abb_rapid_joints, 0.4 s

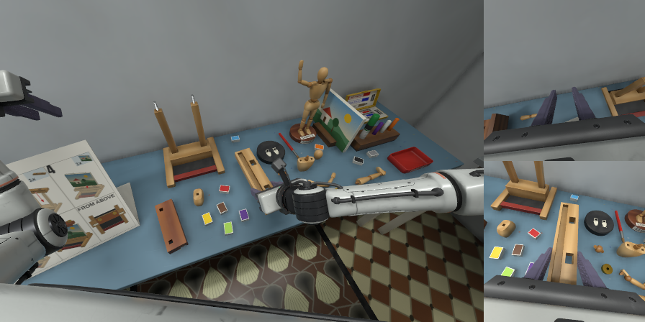R joints 74 32 -112 116 21 -58 83, 467 -34 76, 56 29 -77, 46 -89 0, 61. L joints 34 29 29 108 15 -113 -7, 497 552 311, 58 24 -78, 37 -93 -2, 40. Torso joints 385. Base. Camera 146 7 608, 63 6 -78, 9 -100 0
T_ROB_R: MoveAbsJ [74.1,31.8,-111.9,115.9,20.9,-58.4,83.1], vmax, fine, tool0;
T_ROB_R: g_MoveTo 60.6;
T_ROB_L: MoveAbsJ [34.3,28.8,29.5,108.3,15.0,-112.9,-7.0], vmax, fine, tool0;
T_ROB_L: g_MoveTo 40.0;
Set_torso [384.6];
Set_base [0.0,0.0,0.0];

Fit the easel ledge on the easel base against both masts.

T_ROB_R: MoveAbsJ [89.0,39.2,-114.7,121.5,36.9,-48.4,69.2], vmax, fine, tool0;
T_ROB_R: g_MoveTo 50.8;
T_ROB_L: MoveAbsJ [26.5,50.6,21.5,114.2,48.5,-115.7,20.1], vmax, fine, tool0;
Set_torso [383.5];
